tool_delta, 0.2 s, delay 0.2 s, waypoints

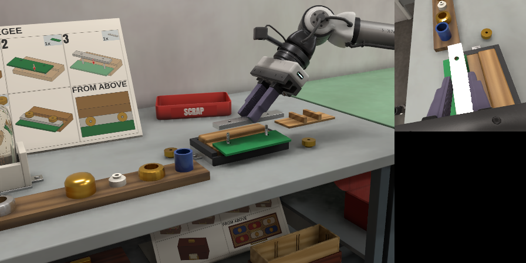R 91 241 841, -64 69 -32, -45 0 89, 25. Base. Camera 1128, -2 31 95, 100 5 0

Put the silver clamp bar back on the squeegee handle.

R496504504500500500489 B499500500
